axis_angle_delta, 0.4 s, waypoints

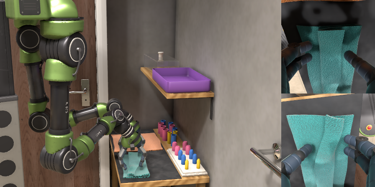R 408 -99 785, 4 -2 -100, -94 34 -5, 53, tips 0 -36 146, 12 35 147, -12 35 147. L 478 40 787, 4 -2 -100, 85 -53 5, 54, tips 0 36 145, 12 -35 146, -12 -35 147. Base. Camera -291 -1408 1480, 48 85 -24, 87 -49 0

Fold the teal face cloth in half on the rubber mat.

right position: 1.1 0.2 0.1; rotation: 0.32 0.95 0.00 8.7; gripper: 6.8; thumb: 0.0 -0.9 0.0; index: 0.0 0.8 0.0; middle: 0.0 0.9 0.0
left position: 0.4 -0.7 0.0; rotation: 0.34 0.94 0.00 8.6; gripper: 6.8; thumb: 0.0 0.7 0.0; index: 0.0 -0.8 0.0; middle: 0.0 -0.8 0.0
base: 0.0 0.0 0.0
